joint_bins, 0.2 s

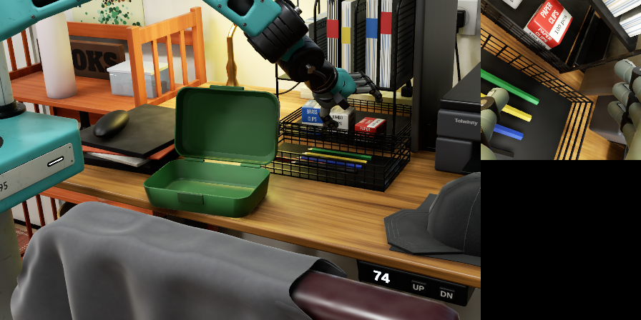R joints -40 66 74 -29 -3 7, 476 578 856, 15 76 -63, 67 39 63, 85, tips 0 -51 122, 19 48 124, 0 49 123, -19 47 123. Camera 978 -633 1283, -50 78 -38, 85 52 -5

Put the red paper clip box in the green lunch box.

130 134 119 117 130 154 166 128 131 128 128 123 128 128 122 128 128 123 128
